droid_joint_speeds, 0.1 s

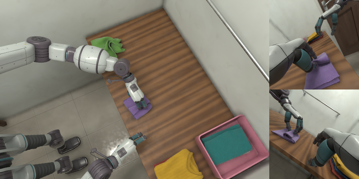R joints -2 25 -12 122 -2 -32 24, 564 -188 76, 52 10 -85, 84 15 53, 70, tips 21 13 153, 30 103 154, 6 103 154. L joints 51 31 -54 83 95 -48 -62, 672 -5 52, 6 -34 -94, -16 93 -34, 16, tips 22 -41 153, 30 -77 156, 6 -78 155. Torso joints 535. Base. Camera 529 -256 1148, 14 30 -94, 90 -43 0

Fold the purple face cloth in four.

[0.00, 0.00, 0.00, 0.00, 0.00, 0.00, 0.00, 0.41, 0.000, 0.000, 0.000, 0.000, 0.000, 0.000, 0.000, 0.000, 0.000, 0.11, 0.00, -0.11, 0.03, -0.17, -0.08, 0.19, 0.50, -0.001, 0.009, 0.009, -0.002, -0.019, -0.007, 0.002, -0.030, 0.003, 0.000, 0.000, 0.000, 0.00]
